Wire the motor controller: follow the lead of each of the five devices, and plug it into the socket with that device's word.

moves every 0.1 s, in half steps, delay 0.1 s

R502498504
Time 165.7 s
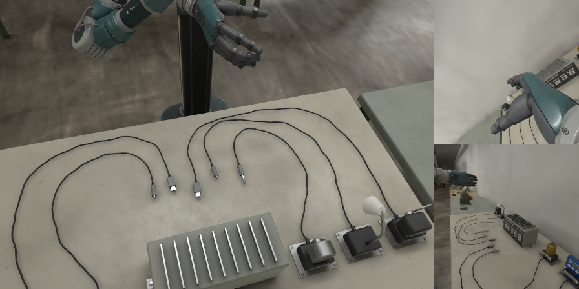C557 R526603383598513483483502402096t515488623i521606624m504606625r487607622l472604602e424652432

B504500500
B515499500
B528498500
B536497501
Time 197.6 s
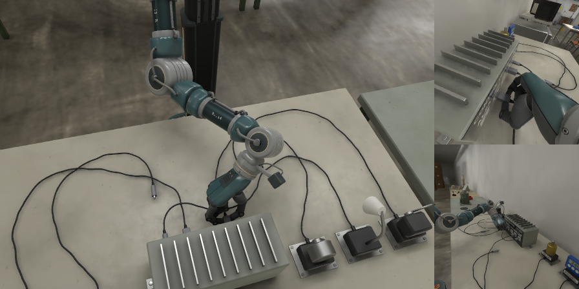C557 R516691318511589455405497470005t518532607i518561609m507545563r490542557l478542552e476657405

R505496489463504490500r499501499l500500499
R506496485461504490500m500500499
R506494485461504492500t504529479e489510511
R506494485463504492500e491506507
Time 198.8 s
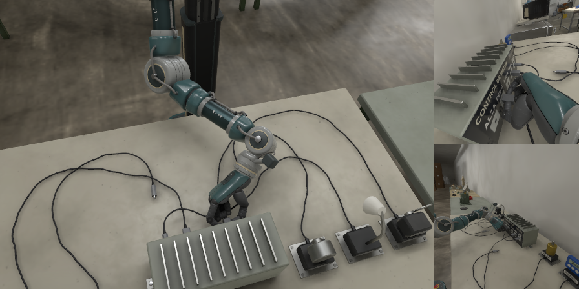C557 R518690313515565426403495477004t513535605i517563609m507545562r489543556l478542551e474661409

R501496490510492503500t508525484i507470478
R498496500520488504500t507521487i506473482m500501499r500500499
R498498502522490504500t506518490i505476486l500501499
R498498504515494506500t506514493i504480490m500501499r500501499
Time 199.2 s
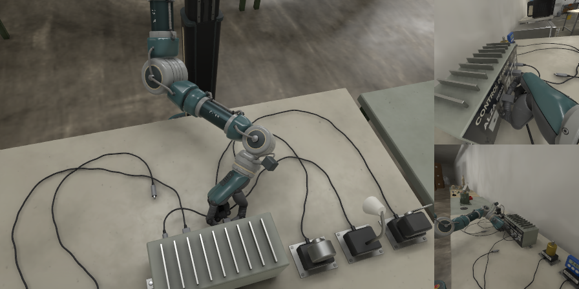C557 R518690314517573434404496471005t514534606i518562609m507546562r489543555l478542550e473660408

R500498504513498506500t504510496i502485493r500501499
R501498506512500503500t503508496i502488494
R501498506508500501500t503507497i502490495m500499501
Rt503506497i502491495r500499501l501499501
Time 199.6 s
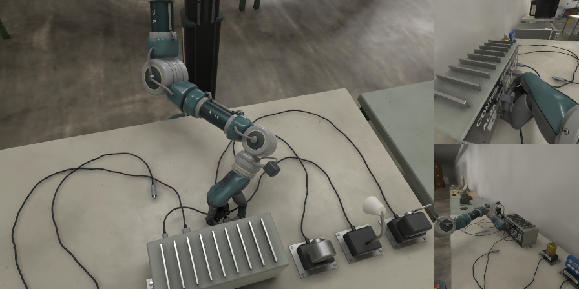C557 R517690314516578440405496470006t516532607i518561609m507546561r490544555l477543550e473660407

Rt502505498i502492496
hold
Ri501493496m500500501
Rt501504498r500500501l500500501
R501498506t501503498i500495497m500499503r500499502
R499496510t501499499i500500498m500499507r500499504l501499503
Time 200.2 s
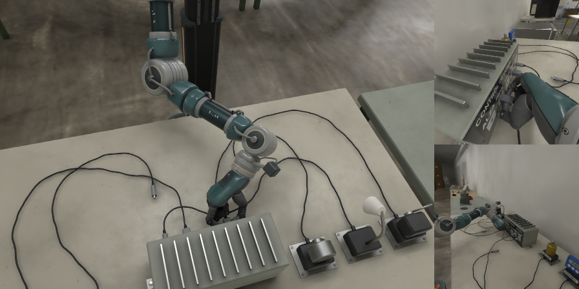C557 R517691314516579440405496470006t517532607i518561609m507545564r490543557l478542551e473660407

R498488518t501497500i500504499m500498508r500498508l502497506
R495474526t500496500i499505499m500499508r500499505l501498504
R496462540m500500505
R496460554504500502500r500500502l500500502e479506508
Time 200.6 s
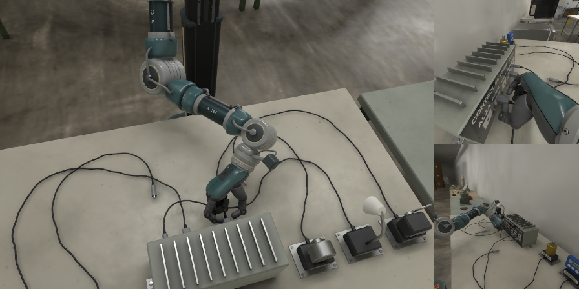C557 R516686320516579440405496470011t517528607i517566608m507543573r490541563l479539556e470661409

R506472571508502503500r500499503e487510513
R518490587510502501500r500500502e500516522
R527506598514502502500r500500502l500500502e511522531
R529510600516504502500r500500501e517522532
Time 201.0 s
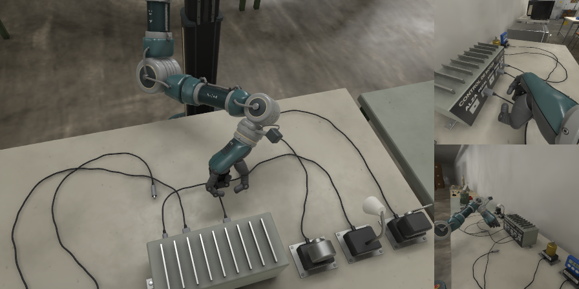C557 R519683337514583446404498471012t517528607i517566608m507543574r490541566l479539559e469664414

R529514598514504502500e522524537
R531516598514502502500e543538569
R526526589512502501500e549542584
R522540575510502501500e534532572
